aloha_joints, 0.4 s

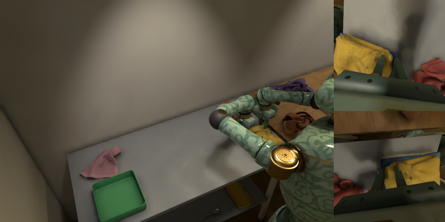R joints 81 18 -72 89 126 -130 17, 492 -65 71, -16 0 -99, -98 -14 16, 27. L joints 108 21 -109 93 131 -91 12, 486 77 74, -16 -1 -99, 98 14 -16, 26. Torso joints 240. Base. Camera -316 860 1152, 71 -28 -64, -41 -91 -6
[1.893, 0.368, -1.902, 1.619, 2.286, -1.580, 0.212, 0.24, 1.421, 0.322, -1.264, 1.557, 2.197, -2.276, 0.299, 0.24, 0.240, 0.000, 0.000, 0.000]

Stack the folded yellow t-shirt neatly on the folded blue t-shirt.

[1.883, 0.370, -1.895, 1.602, 2.180, -1.542, 0.203, 0.27, 1.395, 0.308, -1.228, 1.542, 2.059, -2.248, 0.244, 0.27, 0.240, 0.000, 0.000, 0.000]
